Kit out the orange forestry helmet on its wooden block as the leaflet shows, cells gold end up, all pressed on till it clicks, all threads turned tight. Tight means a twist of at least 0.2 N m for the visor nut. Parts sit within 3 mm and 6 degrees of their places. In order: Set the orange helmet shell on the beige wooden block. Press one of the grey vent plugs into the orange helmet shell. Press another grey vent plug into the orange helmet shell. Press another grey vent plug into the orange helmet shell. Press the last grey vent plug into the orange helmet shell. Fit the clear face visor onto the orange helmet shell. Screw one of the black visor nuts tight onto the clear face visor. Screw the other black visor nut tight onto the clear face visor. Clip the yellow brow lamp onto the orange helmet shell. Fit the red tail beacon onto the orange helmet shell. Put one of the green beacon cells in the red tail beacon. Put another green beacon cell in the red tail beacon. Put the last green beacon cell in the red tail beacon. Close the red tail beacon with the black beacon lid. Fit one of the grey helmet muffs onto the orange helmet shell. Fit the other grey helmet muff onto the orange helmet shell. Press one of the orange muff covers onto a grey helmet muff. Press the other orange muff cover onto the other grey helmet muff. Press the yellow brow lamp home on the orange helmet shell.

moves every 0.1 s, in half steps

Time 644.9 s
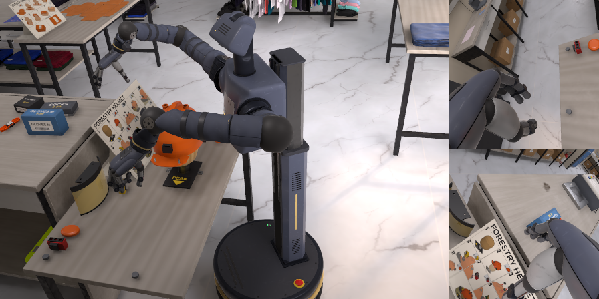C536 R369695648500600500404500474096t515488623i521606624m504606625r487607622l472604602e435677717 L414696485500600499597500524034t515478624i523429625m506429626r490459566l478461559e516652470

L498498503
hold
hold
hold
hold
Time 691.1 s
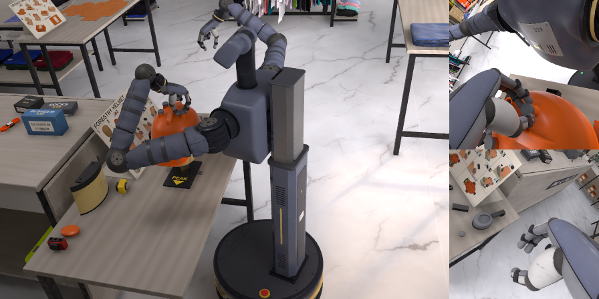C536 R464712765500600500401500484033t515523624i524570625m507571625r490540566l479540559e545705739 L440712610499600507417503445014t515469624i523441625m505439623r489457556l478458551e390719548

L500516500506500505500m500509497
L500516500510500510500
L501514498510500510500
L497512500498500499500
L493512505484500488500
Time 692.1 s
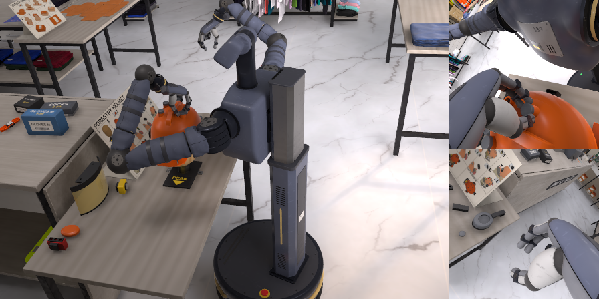C536 R464712765500600500401500484033t515523624i524570625m507571625r490540566l479540559e545705739 L440712610500600506417503444014t514470624i524441625m506440623r489457556l478458551e390720548

L497502500
L496498502497500498500
L495496503495500496500
hold
Lt503479493i498510496m500508497
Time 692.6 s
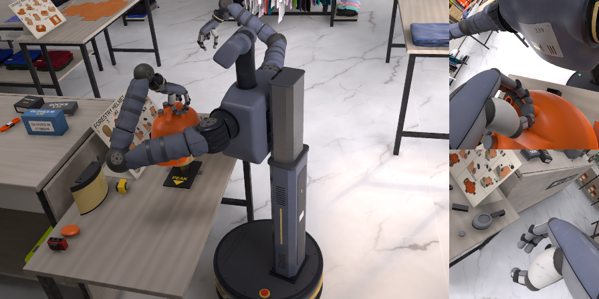C536 R464712765500600500401500484033t515523624i524570625m507571625r490540566l479540559e545705739 L439712611501600504417503444015t515469624i524441625m506439624r489457556l478458551e389720549

Lt502483495i499508497m500506497
hold
Lt502487496i499506498m500505498
Lt500496499i499502499m500502499
Lt500501500i499499500m500499500
Lt500502500i499498500m500498500
Lt500503500i500497500m500497500
Lt500504500i500496500m500496500
Lt500506500i500491500m500493500r500502504l501502502
Lt501504500m500495501r500501504l501503503
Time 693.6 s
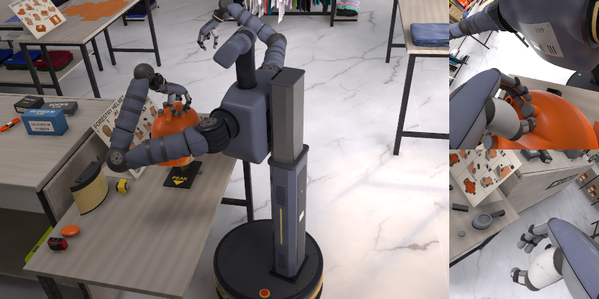C536 R464712765500600500401500484033t515523624i524570625m507571625r490540566l479540559e545705739 L439712611501600504417503444030t514476624i524432625m506432624r490459558l478460552e389719549

Lr500502507l500501504
Lm500499501l500501503
L500496500r500500504
L501482498r500500502l501500502
L500468497r500500502l501500502
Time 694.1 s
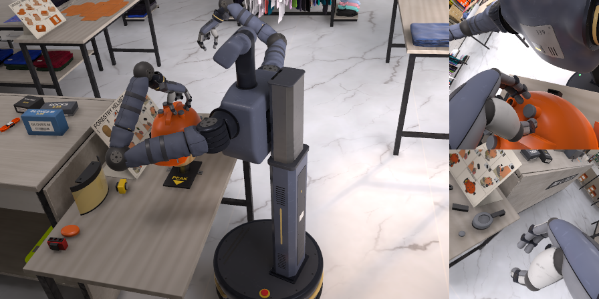C536 R464712765500600500401500484033t515523624i524570625m507571625r490540566l479540559e545705739 L439709610501600504417503444033t515477624i523429625m506430626r490459564l478461557e389718550

L500460497e497468508
L500462497r500500502l500500502
L500476500
L500492500l500500502
hold
hold
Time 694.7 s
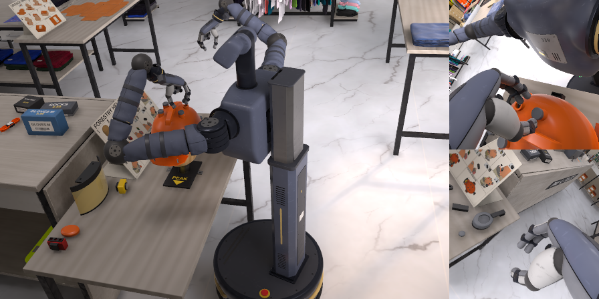C536 R464712765500600500401500484033t515523624i524570625m507571625r490540566l479540559e545705739 L439703610501600504417503444033t515478624i523429625m506430626r490460566l478461560e389713552

L477498494501496498500
L449496487500490500500
L415498478499484502500
L393498474499478502500e514500434
L382502472498472503500e519490425
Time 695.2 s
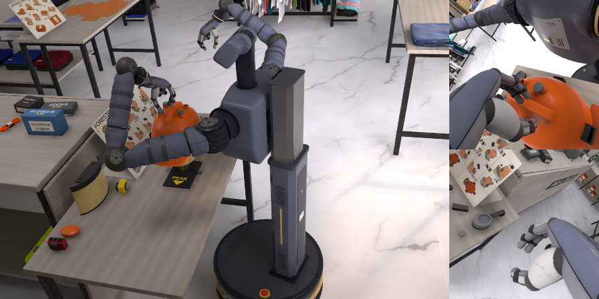C536 R464712765500600500401500484033t515523624i524570625m507571625r490540566l479540559e545705739 L422702606501600504424503435033t515477624i523429625m506430626r490460566l478461560e390714542

L379506472498466503500e524478422
L379512475498464503500e521484438
L379516475499464502500e516496461
L379522475500464500500
L379524475500466500500
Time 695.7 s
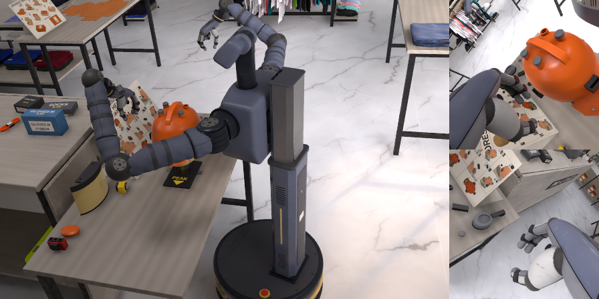C536 R464712765500600500401500484033t515523624i524570625m507571625r490540566l479540559e545705739 L389706599500600502449502414033t515477624i523429625m506430626r490460566l478461560e395712528

L383528473500470500500
L388528474500474500500
L408524480500480500500
L436516487500488500500
L467508494
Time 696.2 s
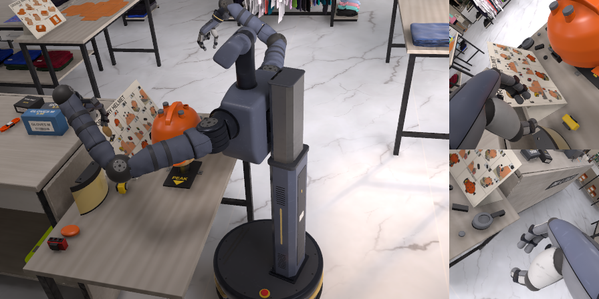C536 R463712765500600500401500484033t515523624i524570625m507571625r490540566l479540559e545705739 L363712593501600502468503405033t515477624i523429625m506430626r490460566l478461560e395714528

L491502498500498503500
hold
hold
hold
L499500502
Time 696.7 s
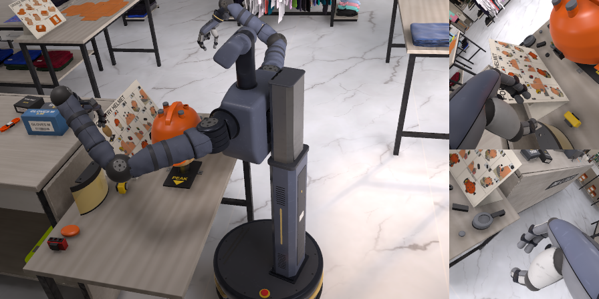C536 R464712765500600500401500484033t515523624i524570625m507571625r490540566l479540559e545705739 L362712593500600503469503405033t515477624i523429625m506430626r490460566l478461560e395714528

R500496500 L499496502
R500488500e500486500 L500486500e501482498
R500474500e503472500 L501474498e501468496
R501462498e503458500 L501462498e502458497
R501452498e500454500 L501454498e499454502
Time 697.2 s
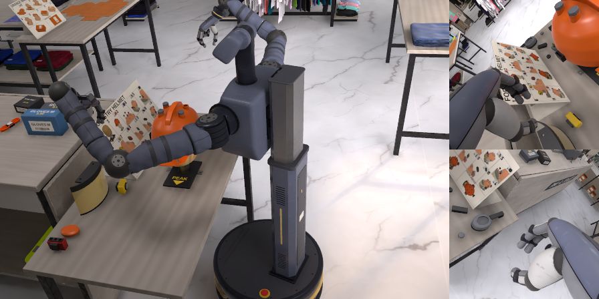C536 R464707765500600500401500484033t515523624i524570625m507571625r490540566l479540559e545699739 L362707593500600503469502405033t515477624i523429625m506430626r490460566l478461560e395708528

R500442500e494450501 L500444500e498448506
R500446500e494452501 L499446502e498450506
R500454500e497458500 L500454500e498456503
R500462500e500462500 L501462498e500462500
R500462500e503462500 L500462500e500460500
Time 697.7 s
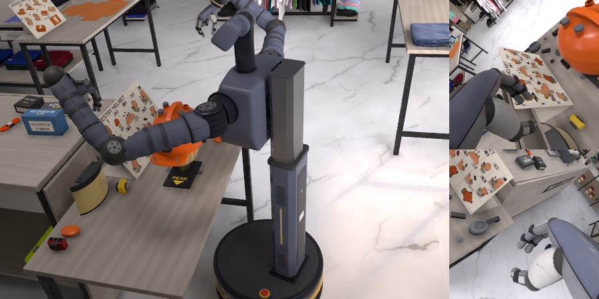C536 R464694765500600500401500484033t515523624i524570625m507571625r490540566l479540559e544687739 L362695593500600503469503405033t515477624i523429625m506430626r490460566l478461560e395695529

R500460500e503458500 L500460500e500458500
R500454500e500454500 L500454500e500454500
R500454500e500454500 L500454500e500454500
R500456500e500456500 L500456500e500456500
R500460500e503458500 L501460498e501458498
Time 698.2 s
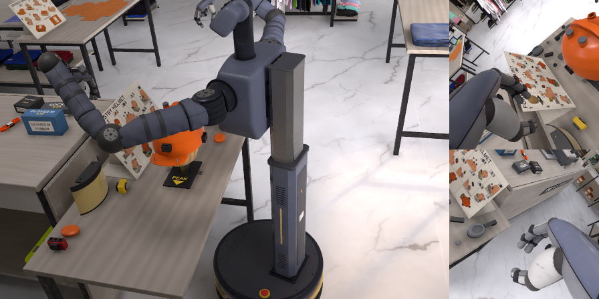C536 R463683765500600500401500484033t515523624i524570625m507571625r490540566l479540559e544675739 L361683593500600503469503405033t515477624i523429625m506430626r490460566l478461560e395683529

R501468498e507460498 L501468498e504460495
R501480498e506474499 L500482500e502474494
L500494500
hold
R499500502
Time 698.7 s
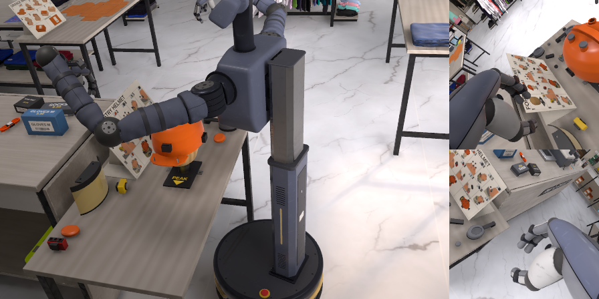C536 R464677765500600500401500484033t515523624i524570625m507571625r490540566l479540559e545670739 L362677593500600503469502405033t515477624i523429625m506430626r490460566l478461560e395678528

hold
hold
R496522492500498500500t500497500i500503500m500503500
R489552481
R481584472500494500500
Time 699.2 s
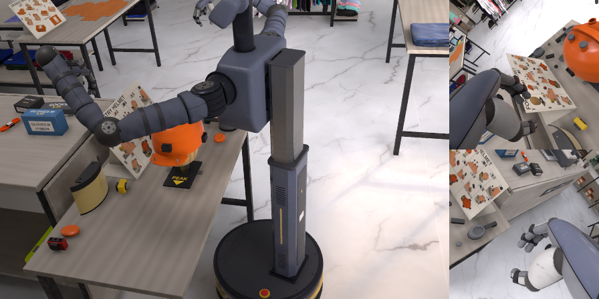C536 R463681764500600500401500483035t515522624i524572625m507572625r490540566l479540559e547671739 L362677593500600503469503405033t515477624i523429625m506430626r490460566l478461560e395678528

R476606466499490502500
R476618460499488502500
R475618457500488503500
R477618456500488503500
R478616454499486502500
